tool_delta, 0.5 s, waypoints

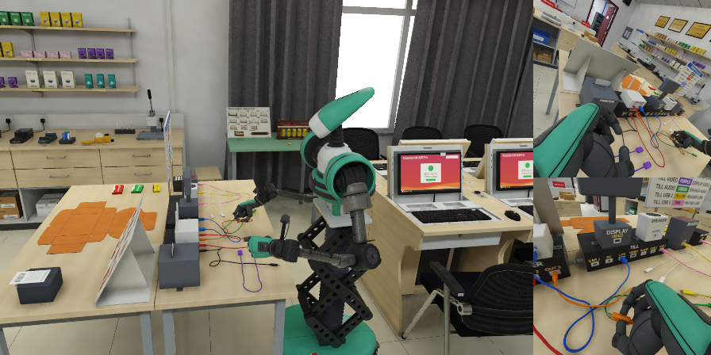R -106 880 1713, -28 85 -43, -83 1 56, 1, tips 18 35 106, 19 56 108, 7 45 62, -10 43 56, -22 42 51. L -6 717 1263, 0 40 92, 100 -1 1, 10, tips 17 -29 106, 17 -65 108, 7 -44 74, -10 -40 66, -21 -39 59. Base. Camera 934, 1 35 94, 100 -3 0

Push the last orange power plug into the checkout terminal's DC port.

R519581515467500554499t502518489i503482488m500500500r500500500l501499501 L500500500500500500501t499500500i500500500m500500499r500500500l501500499 B500500500
